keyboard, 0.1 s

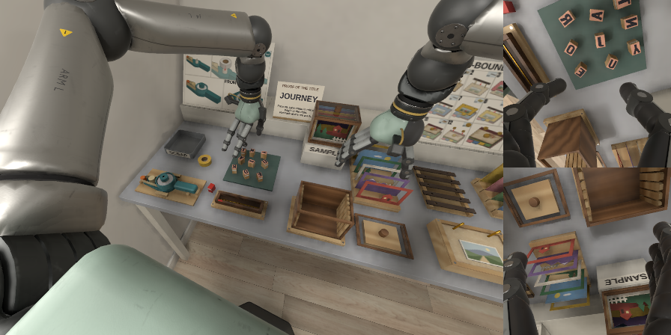R 298 357 329, 0 100 0, -91 0 41, 126, tips 0 -75 145, 23 74 147, 0 74 147, -23 74 147. L -3 430 520, 0 100 0, 64 0 77, 57, tips 0 45 145, 23 -103 129, 0 -30 147, -23 -103 129. Base. Camera 616, 0 75 67, 100 0 0

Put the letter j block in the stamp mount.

L> a1 f8 w2 q7 x12 thumb 0 -3 0 middle 0 4 0
